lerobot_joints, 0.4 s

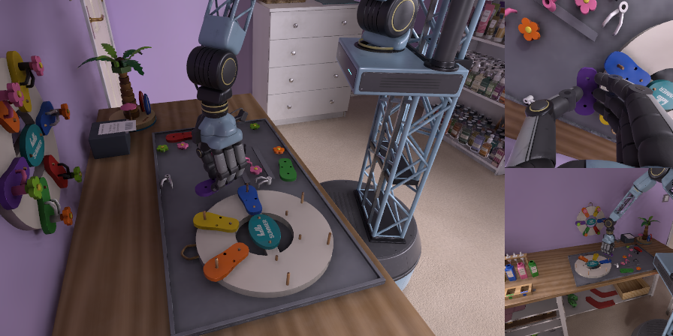R joints -31 47 19 101 -24 35 -74, 541 475 81, 1 0 -100, -74 67 0, 17, tips 0 -23 176, 30 18 178, 0 18 178, -30 20 179. Torso joints 517. Camera 417 1153 579, 5 -82 -57, -100 -6 1
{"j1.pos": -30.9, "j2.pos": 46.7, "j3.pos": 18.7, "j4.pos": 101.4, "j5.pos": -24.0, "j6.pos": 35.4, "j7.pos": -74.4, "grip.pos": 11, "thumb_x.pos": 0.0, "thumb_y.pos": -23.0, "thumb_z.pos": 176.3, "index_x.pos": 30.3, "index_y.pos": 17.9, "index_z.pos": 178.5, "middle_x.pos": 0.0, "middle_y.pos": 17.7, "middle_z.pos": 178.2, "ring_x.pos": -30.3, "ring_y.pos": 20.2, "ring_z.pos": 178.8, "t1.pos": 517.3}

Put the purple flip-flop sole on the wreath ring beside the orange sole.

{"j1.pos": -35.3, "j2.pos": 48.2, "j3.pos": 25.0, "j4.pos": 97.3, "j5.pos": -29.2, "j6.pos": 40.7, "j7.pos": -85.5, "grip.pos": 2, "thumb_x.pos": 0.0, "thumb_y.pos": -3.9, "thumb_z.pos": 169.1, "index_x.pos": 30.3, "index_y.pos": 8.5, "index_z.pos": 175.2, "middle_x.pos": 0.0, "middle_y.pos": 8.2, "middle_z.pos": 174.9, "ring_x.pos": -30.3, "ring_y.pos": 9.7, "ring_z.pos": 175.4, "t1.pos": 517.2}
